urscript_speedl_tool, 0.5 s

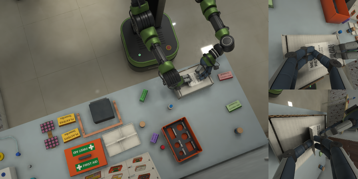R 308 1334 426, 72 62 30, 58 -78 24, 0, tips 0 -9 145, 12 8 146, -12 9 146. L 386 1344 451, -25 76 -60, -92 -38 -10, 0, tips 0 4 145, 12 -6 146, -12 -3 145. Base. Camera 2238, 0 96 27, 100 0 0

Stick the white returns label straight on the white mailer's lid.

speedl(in_tool([0.001, 0.004, 0.004, 0.00, 0.00, 0.00]), a=5) # right
rq_move(218) # right
set_thumb([0.000, -0.020, 0.001]) # right
set_index([0.000, 0.009, 0.000]) # right
set_middle([0.000, 0.009, 0.002]) # right
speedl(in_tool([-0.001, -0.001, 0.001, 0.00, 0.01, 0.00]), a=5) # left
rq_move(255) # left
set_thumb([0.000, 0.002, -0.001]) # left
set_index([0.000, 0.000, 0.000]) # left
set_middle([0.000, 0.000, 0.000]) # left
set_base([0.000, 0.000, 0.000])
